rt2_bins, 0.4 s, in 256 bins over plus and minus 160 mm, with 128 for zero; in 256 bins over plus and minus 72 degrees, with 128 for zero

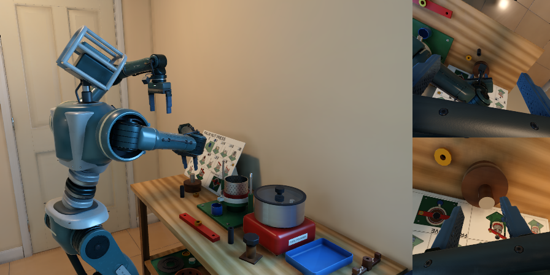R 559 25 136, 19 6 -98, -28 96 0, 52. L 352 -15 462, 0 0 -100, 0 100 0, 110. Base. Camera -492 -1146 640, 69 69 -22, 70 -71 -2

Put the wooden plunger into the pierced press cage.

0 131 136 123 128 128 128 134 128 128 128 128 128 128 0 128 128 128
